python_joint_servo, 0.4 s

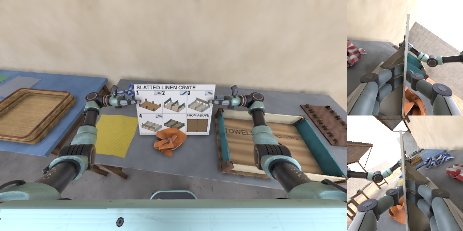R joints 35 22 56 109 -102 33, 575 -201 189, 1 100 0, 87 -1 -50, 0, tips 0 -8 145, 12 6 146, -12 6 147. L joints 35 21 57 108 -102 33, 575 188 190, 0 -100 0, -87 0 50, 0, tips 0 6 144, 12 -7 146, -12 -7 146. Torso joints 661. Base. Head 0 52. Camera 127 0 636, 61 0 -79, 0 -100 0
right.servo_j([0.608, 0.387, 0.975, 1.894, -1.777, 0.572])
right.gripper.move(0.000)
right.move_thumb(0.000, -0.008, 0.145)
right.move_index(0.012, 0.006, 0.146)
right.move_middle(-0.012, 0.006, 0.147)
left.servo_j([0.609, 0.363, 0.988, 1.879, -1.772, 0.577])
left.gripper.move(0.000)
left.move_thumb(0.000, 0.006, 0.144)
left.move_index(0.012, -0.007, 0.146)
left.move_middle(-0.012, -0.007, 0.146)
torso.move(0.661)
base.move(0.000, 0.000, 0.000)
head.move(-0.002, 0.908)

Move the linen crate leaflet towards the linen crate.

right.servo_j([0.614, 0.397, 1.015, 1.911, -1.770, 0.618])
right.move_thumb(0.000, 0.020, 0.127)
right.move_index(0.012, -0.014, 0.135)
right.move_middle(-0.012, -0.018, 0.133)
left.servo_j([0.615, 0.370, 1.027, 1.893, -1.764, 0.622])
left.move_thumb(0.000, -0.020, 0.127)
left.move_index(0.012, 0.015, 0.134)
left.move_middle(-0.012, 0.015, 0.134)
